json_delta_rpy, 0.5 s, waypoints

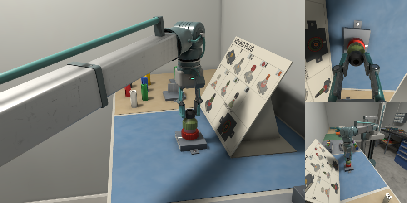R 741 -641 988, 0 0 -100, -12 99 0, 32. Camera -78 -467 1348, 93 -7 -36, -10 -99 -6

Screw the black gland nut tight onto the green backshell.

{"arm": {"position": {"x": 0.1, "y": -0.1, "z": -0.7}, "rotation": {"roll": 0.2, "pitch": 0.2, "yaw": -2.2}, "grip": 0.49}}
